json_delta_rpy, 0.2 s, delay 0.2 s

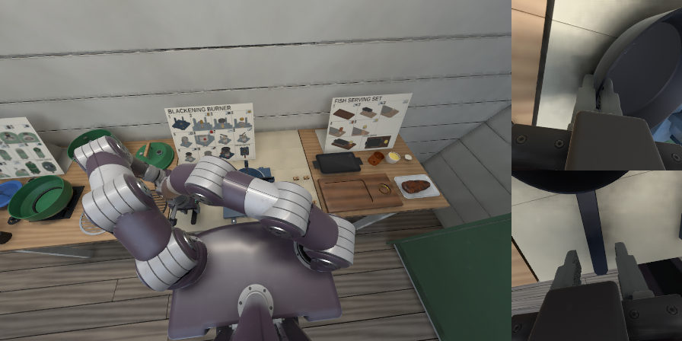R 272 250 74, 0 -1 -100, -3 -100 1, 44. L 428 328 20, 7 -46 -88, 13 -87 47, 9. Base. Camera 9 -4 805, 51 -5 -86, -10 -100 0

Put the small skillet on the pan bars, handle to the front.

{"right": {"position": {"x": 0.4, "y": 0.1, "z": -18.4}}, "left": {"grip": 0.00}}
